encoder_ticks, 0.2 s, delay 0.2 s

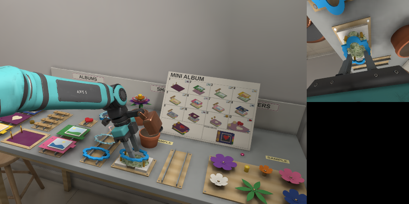R joints 21 -16 127 -24 67 90, 427 -232 59, -8 -38 -92, 98 -20 0, 36. Camera -315 -360 595, 91 8 -40, 11 -99 5
2288,1870,3494,1771,2807,3072,36

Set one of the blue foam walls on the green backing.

2287,1879,3516,1765,2779,3087,39
